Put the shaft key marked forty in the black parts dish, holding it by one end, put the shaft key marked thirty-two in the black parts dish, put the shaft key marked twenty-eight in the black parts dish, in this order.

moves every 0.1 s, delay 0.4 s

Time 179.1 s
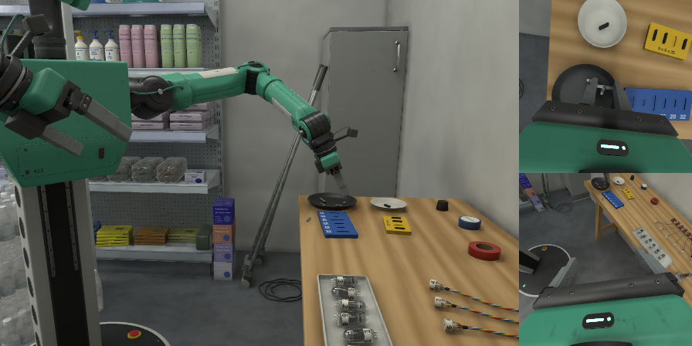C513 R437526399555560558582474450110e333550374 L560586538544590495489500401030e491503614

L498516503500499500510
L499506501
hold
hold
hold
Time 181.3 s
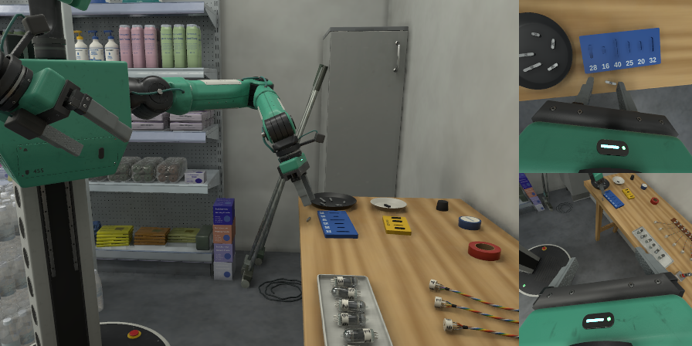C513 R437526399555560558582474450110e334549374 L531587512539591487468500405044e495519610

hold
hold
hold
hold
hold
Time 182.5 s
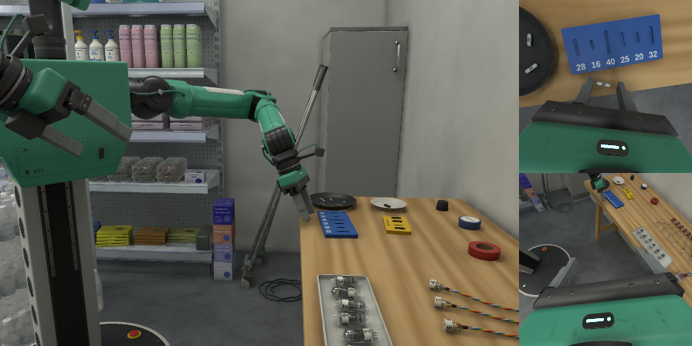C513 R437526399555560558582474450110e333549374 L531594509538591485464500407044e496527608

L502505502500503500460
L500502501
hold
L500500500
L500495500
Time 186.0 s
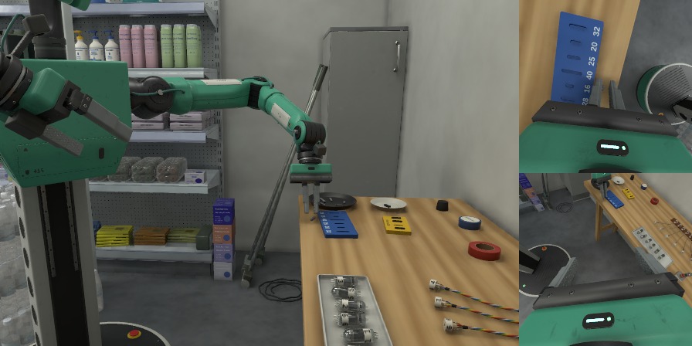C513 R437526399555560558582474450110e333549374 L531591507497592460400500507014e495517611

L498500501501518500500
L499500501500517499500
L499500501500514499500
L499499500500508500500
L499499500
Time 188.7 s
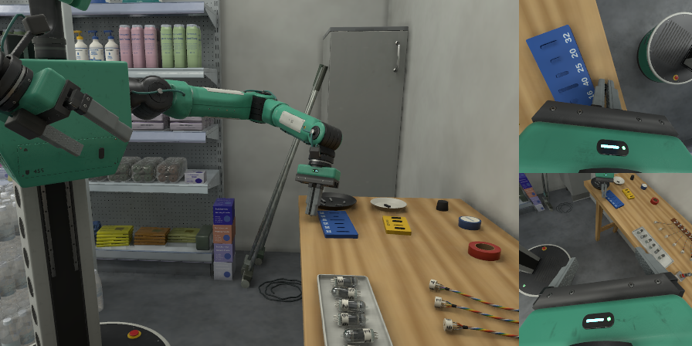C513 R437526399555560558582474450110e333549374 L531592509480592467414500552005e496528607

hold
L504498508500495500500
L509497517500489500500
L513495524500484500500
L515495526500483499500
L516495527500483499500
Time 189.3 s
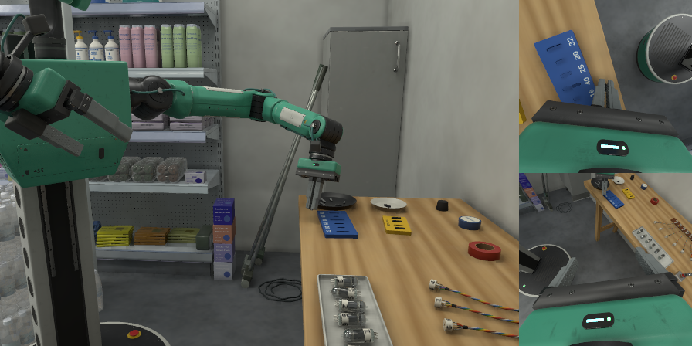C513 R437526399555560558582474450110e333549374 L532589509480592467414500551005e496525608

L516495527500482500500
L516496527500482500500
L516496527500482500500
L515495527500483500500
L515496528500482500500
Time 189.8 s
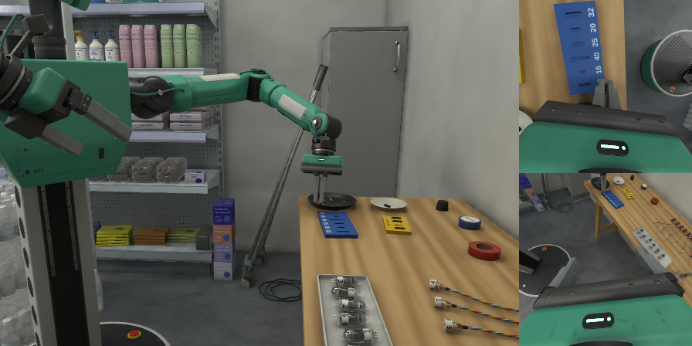C513 R437526399555560558582474450110e333549374 L540587521491592463403500524005e491503613

L515503526500482499500
L513510523500483499500
L509516515500485500500
L504518508500488500500
L500517503500493500500
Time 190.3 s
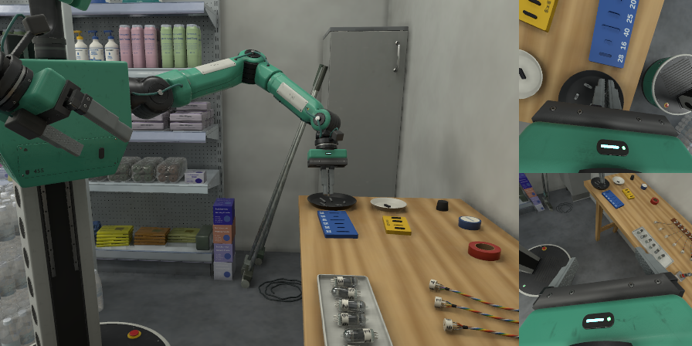C513 R437526399555560558582474450110e333549374 L549586536503592461400500491005e487491615

L499511501500498500510
L499506501500500500509
hold
hold
hold
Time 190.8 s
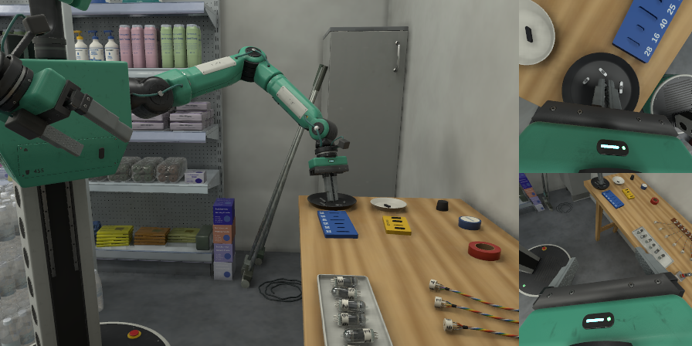C513 R437526399555560558582474450110e333549374 L552594541511592462404500471005e488492614

hold
L498489500
L496475500501500500540
L488461500500500499540
L479456501500500499538
L474457501500500500500
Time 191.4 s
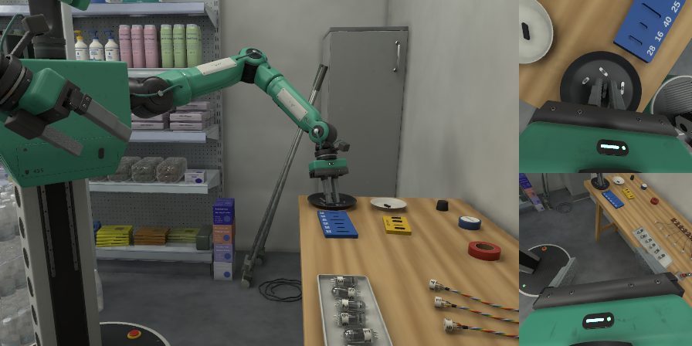C513 R437526399555560558582474450110e333549374 L552595541511592462404500471014e488493614

L472463501
L475472501
L481478501
L489487501
L495495500
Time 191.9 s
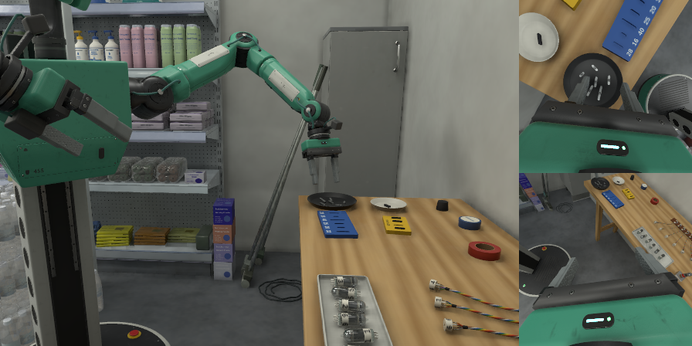C513 R437526399555560558582474450110e333549374 L544576541512592463404500471060e477474616

L498499500
hold
hold
hold
hold
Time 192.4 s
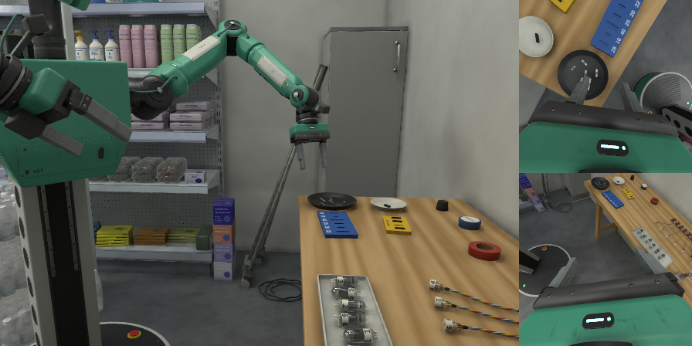C513 R437526399555560558582474450110e334549374 L537568542512592463404500471060e472469617

hold
hold
hold
hold
hold
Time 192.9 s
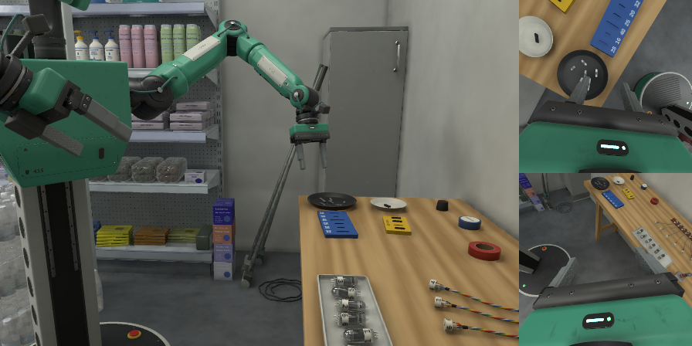C513 R437526399555560558582474450110e333549374 L537568542511592463404500471060e472469617

hold
hold
hold
hold
hold
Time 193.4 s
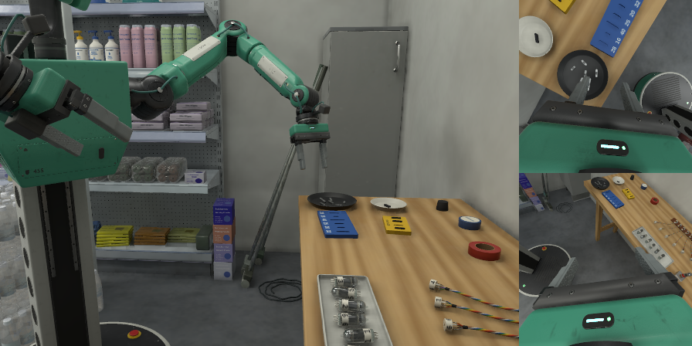C513 R437526399555560558582474450110e333549374 L537568542511592463404500471060e472470617

done
